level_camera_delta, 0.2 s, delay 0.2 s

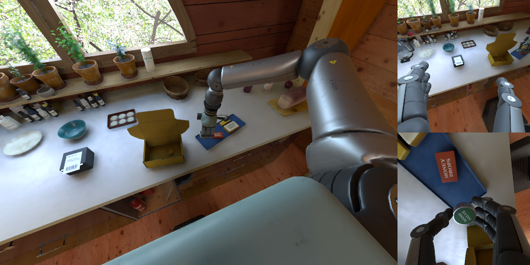R 38 575 460, -11 99 0, 3 0 -100, 40, tips 0 -29 145, 23 24 146, 0 29 147, -23 27 146. L -507 230 -72, -7 52 85, 100 9 3, 126, tips 0 76 145, 23 -74 147, 0 -74 147, -23 -74 147. Base. Head -21 51. Camera 657, 0 78 62, 100 0 0

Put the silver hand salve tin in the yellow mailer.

R445474448513528510485t500508498i500499500m500493499r500497500 L500499500500500500500 B500500500
